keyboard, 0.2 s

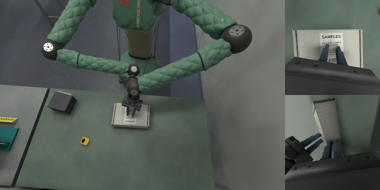R -52 879 337, -4 37 -93, 1 93 37, 8. L -55 850 241, -14 89 -44, -95 0 30, 23. Base. Camera 922, 2 92 40, 100 -2 0

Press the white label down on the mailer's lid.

L> d1 f1 w22 i4 l1
